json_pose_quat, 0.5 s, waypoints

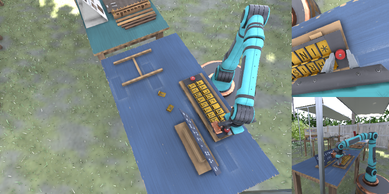R 543 357 900, 0 0 -100, 37 93 0, 36. Base. Camera 1034 402 1918, -22 -44 -87, -80 59 -10
{"arm": {"position": [0.543, 0.357, 0.900], "rotation": [0.000, 0.187, 0.982, 0.000], "gripper": 0.036}, "base": [0.000, 0.000, 0.000]}

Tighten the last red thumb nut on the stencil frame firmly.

{"arm": {"position": [0.543, 0.356, 0.900], "rotation": [-0.001, -0.369, 0.930, -0.002]}}
